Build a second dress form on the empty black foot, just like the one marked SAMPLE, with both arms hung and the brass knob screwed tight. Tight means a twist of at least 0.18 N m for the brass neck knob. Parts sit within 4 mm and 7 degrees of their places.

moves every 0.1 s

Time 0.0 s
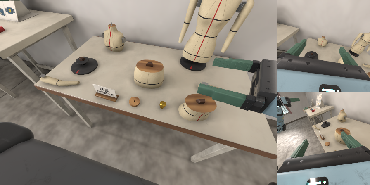C552 R542545299424525560562503578110e599599233 L417515338525520595597502474110e358560259 E517551

hold
hold
L500499502501500499500
L499497504502500498500
L499495507503499496500
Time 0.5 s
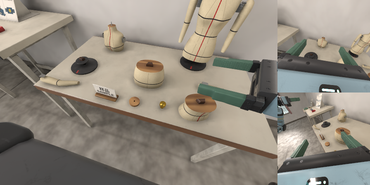C552 R542545299424525560562503578110e599599233 L416514339525517595597500474110e359560259 E517551

L499493509504499494500e502503503
L499491512505499493500e503503505
L498489514506499492500e504506507
L498488516507499491500e504506507
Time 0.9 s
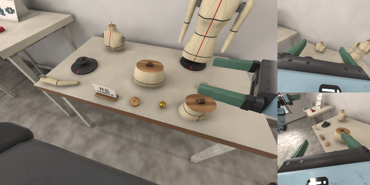C552 R542545299424525560562503578110e599599233 L416510344525507597597491476110e360561261 E517551

L499487518509499490500e504506506
L500487519510500490500e505507507
L501486519510501490500e506508509
L502486519511501490500e507508510
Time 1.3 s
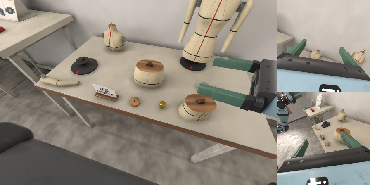C552 R542545300424525560562503578110e599599233 L416504353525490596594480473110e362564264 E517551

L505486519512502490500
L508487519513503490500
L512487517513505492500
L517489516513507494500e509506514
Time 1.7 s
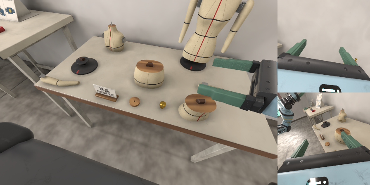C552 R542545300424525560562503578110e599599233 L421498360528469591589474464110e365567270 E517551

L522491514513508495500e509504514
L527494512513510497500e511505515
L533497510513512499500e512504516
L539502507512513501500e512503516
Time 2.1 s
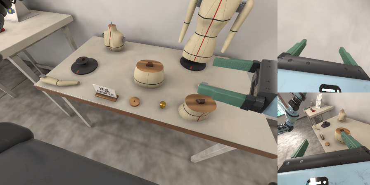C552 R542545300424525560562503578110e599599233 L432496365538453580582478448110e370568276 E517551

L545505504511515504500e511501516
L550510501509517506500e512499517
L554516498508518509500e512498517
L556522495507518511500e512497516
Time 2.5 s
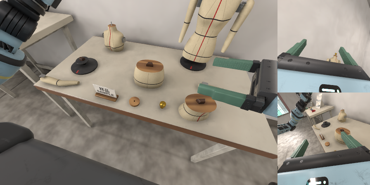C552 R542545299424525560562503578110e599599234 L457501365562447558566496425110e375568284 E517551

L556528492505519513500e512495516
L555534490503519516500e511494515
L554540489502518518500
L549544488501517519500
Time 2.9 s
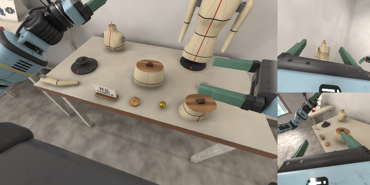C552 R542545299424525560562503578110e599599233 L481515360586462535542513410110e381566290 E517551

L544548487499517520500e510491513
L537550487498515521500e510492512
L531552488498514522500e510491512
L525551489497512522500e509490511
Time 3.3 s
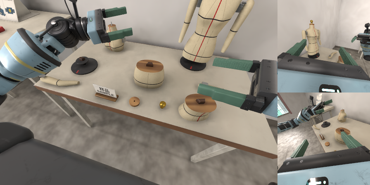C552 R542545300424525560562503578110e599599233 L495534354598487516519521404110e385563296 E517551

L519550491496510521500
L513547492497508520500
L507543494497507519500
L503538496497506518500
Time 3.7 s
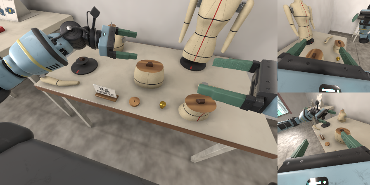C552 R542545300424525560562503578110e599599233 L502555351598517503500519402110e389560299 E517551

L501534496497504516500
L499529497498503514500
L497523498498502511500
L497516500499502508500
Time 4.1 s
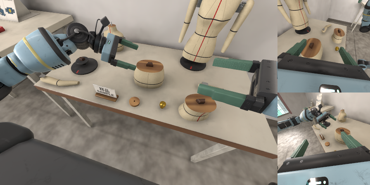C552 R542545300424525560562503578110e599599233 L501568349592538497490515402110e391557301 E517551

L498511500499501506500
hold
L500501500
hold
L500500500
hold
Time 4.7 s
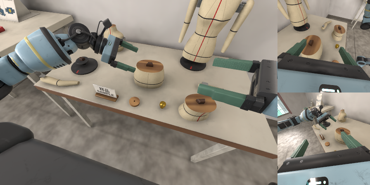C552 R542545300424525560562503578110e599599233 L501570349591542496489514402110e391557302 E517551

B503500499
B514499498
B527498496
B532498495
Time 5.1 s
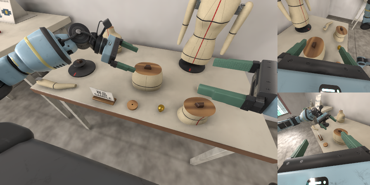C552 R542545299424525560562503578110e599599232 L501570350591542496489514402110e390557300 E517551

B524498496
hold
hold
hold
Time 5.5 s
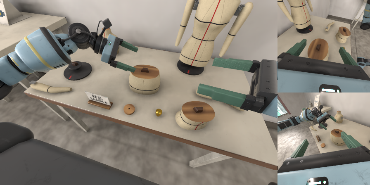C552 R542545300424525560562503578110e600599234 L501570350591542496489514402110e392557303 E517551

hold
hold
hold
hold
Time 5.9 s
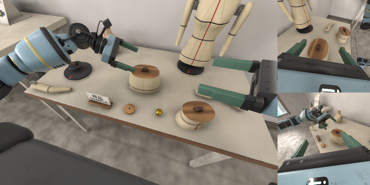C552 R542545300424525560562503578110e599599233 L501570349591542496489514402110e391557302 E517551

L502503504498501502460
L505507508496502504460
L507510512494503507460
L508512514494504508460
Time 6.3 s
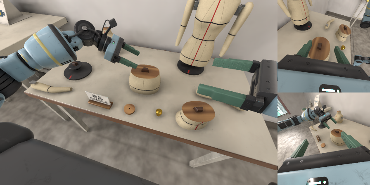C552 R542545300424525560562503578110e599599233 L503573353587548490485507401068e397556305 E517551

L510512512494504507467
L511514508495503506500
L510513504
L508510501
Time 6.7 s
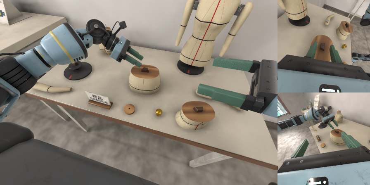C552 R542545300424525560562503578110e599599233 L507578356583553484481501402042e406556310 E517551

L504506500
L502502500
hold
hold
L504505499500500501500
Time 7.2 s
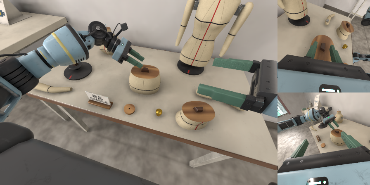C552 R542545300424525560562503578110e599599233 L509580356583553484481501402042e407557310 E517551

L509511498
L512516498
L511518498
L508515499
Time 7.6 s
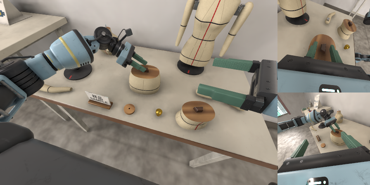C552 R542545300424525560562503578110e599599233 L512585355583554484481501402042e410559310 E517551

L505510500
hold
L501501499
hold
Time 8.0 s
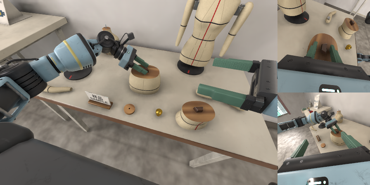C552 R542545300424525560562503578110e599599233 L514588355583554484481501402042e411561310 E517551

L500500500500500500460
L500500500500500500460
L500500500500500500460
hold
